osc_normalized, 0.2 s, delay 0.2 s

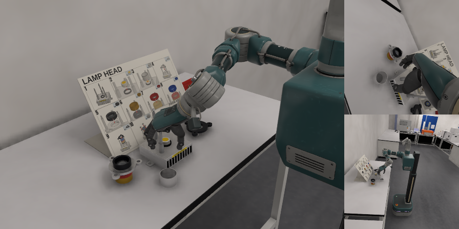R 412 158 131, 15 -14 -98, 83 56 5, 61, tips 15 9 124, 24 85 126, 6 85 125, -10 40 66, -21 39 60. Base. Camera -123 687 643, 61 -63 -48, -74 -68 -4

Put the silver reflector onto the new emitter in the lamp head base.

[-0.007, 0.006, -0.108, 0.000, 0.000, 0.000, -0.27, 0.000, 0.000, 0.000, 0.000, 0.000, 0.000, 0.000, 0.000, 0.000, 0.000, 0.000, 0.000, 0.000, 0.000, 0.000, 0.000, 0.000, 0.000]
